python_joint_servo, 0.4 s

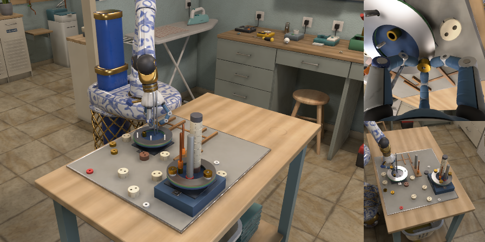R joints 33 15 -13 125 18 35 -169, 358 -248 891, 17 0 -98, -33 94 -6, 26, tips 0 -22 132, 18 11 131, -17 10 131. Torso joints 485. Base. Camera 1190 -1189 1538, -54 72 -45, 80 60 1
arm.servo_j([0.575, 0.257, -0.220, 2.190, 0.321, 0.603, -2.954])
arm.gripper.move(0.026)
arm.move_thumb(0.000, -0.022, 0.132)
arm.move_index(0.018, 0.011, 0.131)
arm.move_middle(-0.017, 0.010, 0.131)
torso.move(0.485)
base.move(0.000, 0.000, 0.000)

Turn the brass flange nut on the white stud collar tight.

arm.servo_j([0.573, 0.257, -0.222, 2.190, 0.319, 0.603, -2.949])
arm.gripper.move(0.019)
arm.move_thumb(0.000, -0.019, 0.133)
arm.move_index(0.016, 0.009, 0.132)
arm.move_middle(-0.014, 0.009, 0.133)
